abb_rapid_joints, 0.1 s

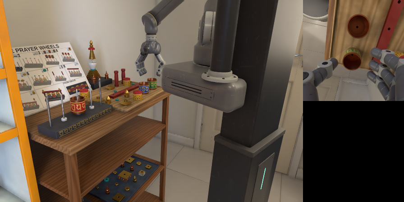R joints 54 48 50 101 -61 63 -31, 590 -170 110, -1 1 -100, 88 48 0, 70, tips 0 -48 176, 30 45 178, 0 46 178, -30 45 178. Torso joints 833. Base. Camera -381 669 396, 71 -62 -34, -65 -76 2
MoveAbsJ [54.3,48.0,49.8,100.7,-61.4,62.8,-31.3], vmax, fine, tool0;
g_MoveTo 69.9;
Set_thumb [0.0,-47.5,175.6];
Set_index [30.3,45.3,177.8];
Set_middle [0.0,45.7,177.8];
Set_ring [-30.3,45.0,177.8];
Set_torso [832.7];
Set_base [0.0,0.0,0.0];

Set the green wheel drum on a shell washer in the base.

MoveAbsJ [54.5,49.2,48.9,99.4,-62.4,62.3,-31.4], vmax, fine, tool0;
Set_thumb [0.0,-47.5,175.4];
Set_index [30.3,45.7,177.8];
Set_middle [0.0,45.8,177.7];
Set_ring [-30.3,45.3,177.9];
Set_torso [831.8];
